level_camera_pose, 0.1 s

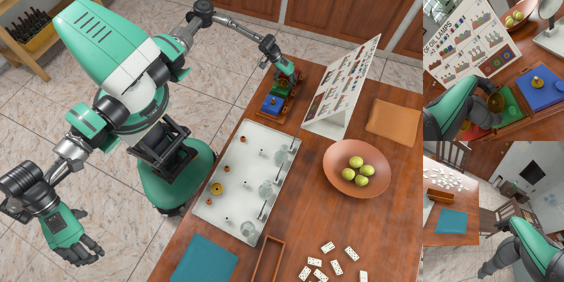R -378 657 98, -1 100 0, 53 0 -85, 96, tips 15 -12 123, 21 106 124, 4 106 125, -13 107 122, -28 104 102. L 246 1000 838, -1 100 1, -90 -1 43, 47, tips 14 -15 124, 24 -77 125, 6 -78 125, -10 -41 57, -22 -41 51. Base. Camera 1092, -9 88 47, 99 10 0
R405664275499600500553500415096t500500500i500500500m500500500r500500500l500500500 L562750459499600501410499543047t500500500i500500500m500500500r500500500l500500500 B500500500

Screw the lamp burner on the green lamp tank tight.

R405664274 L561750459499600501432499573032t502487498i498507499m500507499r499499499
